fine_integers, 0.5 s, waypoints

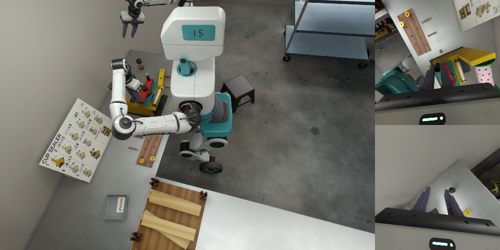R 483 -382 312, 50 -1 -87, -75 -50 -43, 46. L 366 66 257, 0 1 -100, 89 -45 0, 17. Base. Camera -50 710 1209, 11 -45 -89, -99 -6 -9
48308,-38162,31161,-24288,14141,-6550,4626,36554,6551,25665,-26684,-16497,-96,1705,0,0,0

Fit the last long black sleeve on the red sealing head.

48314,-38158,31155,-24283,14130,-6539,4626,36772,2222,29766,-26726,-16521,-115,4,-4,1,0
